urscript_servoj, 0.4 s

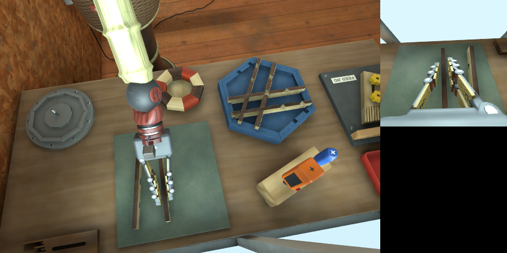R joints -27 46 59 35 48 -9 139, 819 364 49, 69 22 -69, 30 -95 0, 22. Torso joints 386. Camera 898 464 702, -40 -8 -91, -14 99 -2
servoj([-0.4710, 0.7999, 1.0371, 0.6045, 0.8351, -0.1656, 2.4252])
rq_move(212)
set_torso([0.386])

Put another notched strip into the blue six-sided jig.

servoj([-0.4719, 0.8107, 1.0402, 0.5906, 0.8311, -0.1665, 2.4288])
